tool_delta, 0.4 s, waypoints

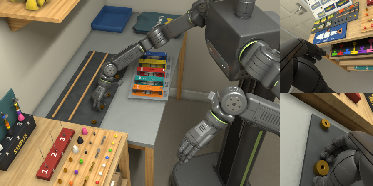R -220 1121 1144, 1 100 -1, -61 0 -79, 34, tips 12 16 105, 21 62 105, 5 62 106, -9 36 49, -18 34 44. L 147 757 580, 0 100 0, 91 0 41, 81, tips 13 10 103, 18 -89 104, 3 -90 105, -11 -90 102, -24 -88 86. Base. Camera 1963, -1 67 74, 100 2 0

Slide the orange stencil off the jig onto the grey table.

R500500495500500500504t500499500i500502500m500502500r500498505l500499503 L500500500 B500500500
